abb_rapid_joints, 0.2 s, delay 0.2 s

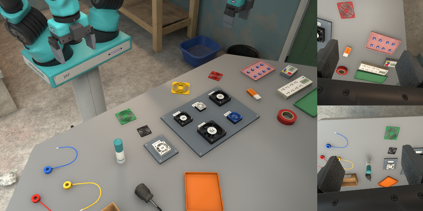R joints -15 12 111 -22 64 26, 507 -255 1126, 0 0 -100, 0 100 0, 94. L joints -4 34 80 -21 69 12, 683 328 1075, 0 0 -100, 0 100 0, 94. Camera 1152 -558 1562, -50 50 -70, 71 71 0
T_ROB_R: MoveAbsJ [-15.0,12.3,110.8,-21.6,64.0,25.8], vmax, fine, tool0;
T_ROB_R: g_MoveTo 94.0;
T_ROB_L: MoveAbsJ [-3.6,33.7,79.9,-21.5,69.1,11.7], vmax, fine, tool0;
T_ROB_L: g_MoveTo 94.0;

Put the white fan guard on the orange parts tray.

T_ROB_R: MoveAbsJ [-15.8,13.5,110.8,-22.5,61.9,27.8], vmax, fine, tool0;
T_ROB_R: g_MoveTo 52.4;
